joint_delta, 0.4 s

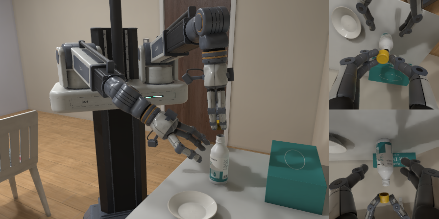R joints -15 79 62 54 -42 -159, 624 127 86, 48 70 -53, -82 57 0, 69, tips 0 -43 146, 12 43 147, -12 43 147. L joints -2 100 171 -5 -96 -30, 653 165 172, 9 8 -99, -85 53 -3, 19, tips 0 18 144, 12 -19 146, -12 -19 146. Torso joints 660. Camera 1213 -144 377, -92 27 -27, 29 96 -1

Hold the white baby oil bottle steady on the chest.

R471492532494528516493t500503500i500496500m500496500 L500500500500500500485t500494498i500505499m500505499
